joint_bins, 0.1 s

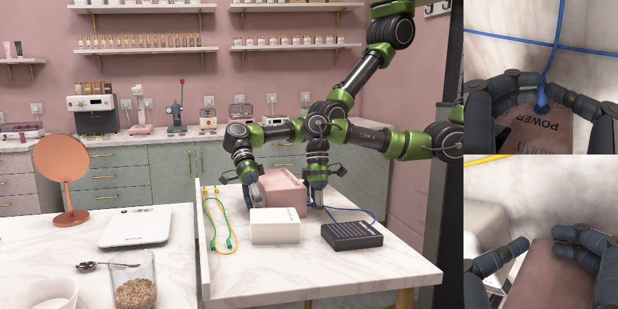R joints 4 39 51 55 -85 105, 693 -152 22, -8 30 -95, -32 -91 -26, 24, tips 0 -21 129, 12 20 131, -12 20 131. L joints -36 27 77 -22 -106 -85, 524 -119 20, -12 -28 -95, 41 86 -31, 4, tips 0 13 127, 12 -8 130, -12 -9 130. Torso joints 664. Base. Camera 1126 576 401, -43 -87 -24, -89 45 -3

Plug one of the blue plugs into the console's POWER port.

128 128 128 128 128 128 49 128 128 128 128 128 128 128 128 128 128 129 127 128 128 128 0 128 128 128 128 128 128 128 128 128 128 128 128 128
